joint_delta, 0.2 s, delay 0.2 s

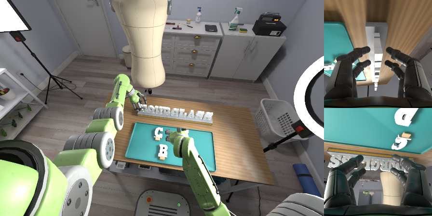R joints -34 -32 39 104 137 90 85, 455 -24 156, 62 9 -78, -19 98 -3, 65, tips 19 -41 147, 18 40 147, -18 40 146, -18 -40 147. L joints 12 49 2 33 54 -102 -163, 670 230 99, 8 -37 -93, 100 1 8, 35, tips 18 25 146, 18 -26 147, -18 -26 146, -18 25 146. Torso joints 759. Base. Camera 108 11 838, 60 8 -79, 14 -99 0

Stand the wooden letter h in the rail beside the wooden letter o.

R500499500501500500500499t500500500i500500500m500500500r500500500 L511425584569548401566499t500501500i500500500m500500500r500500501 B500500500
